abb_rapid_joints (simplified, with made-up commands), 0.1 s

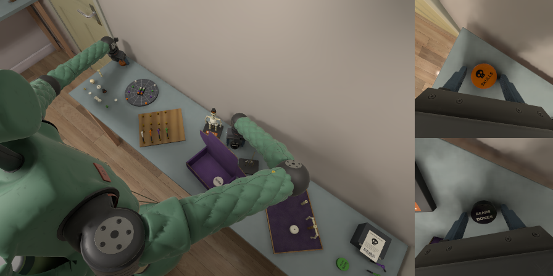R joints 73 28 -116 82 81 -63 24, 746 -138 16, -12 -9 -99, 58 -81 0, 74. L joints 20 51 -15 54 54 -61 2, 728 861 17, 24 9 -97, 35 -94 0, 74. Torso joints 931. Base. Camera 199 -410 1266, 34 30 -89, 66 -75 0
T_ROB_R: MoveAbsJ [72.9,27.6,-115.7,81.8,81.2,-62.7,23.9], v10, fine, tool0;
T_ROB_R: g_MoveTo 73.8;
T_ROB_L: MoveAbsJ [20.1,50.6,-15.1,54.4,53.6,-61.2,1.9], v10, fine, tool0;
T_ROB_L: g_MoveTo 74.0;
Set_torso [931.5];
Set_base [0.0,0.0,0.0];

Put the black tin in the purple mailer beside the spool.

T_ROB_R: MoveAbsJ [72.8,27.5,-115.7,81.6,81.2,-62.8,23.9], v10, fine, tool0;
T_ROB_R: g_MoveTo 43.8;
T_ROB_L: MoveAbsJ [20.1,50.5,-15.1,54.3,53.7,-61.2,1.8], v10, fine, tool0;
T_ROB_L: g_MoveTo 44.0;
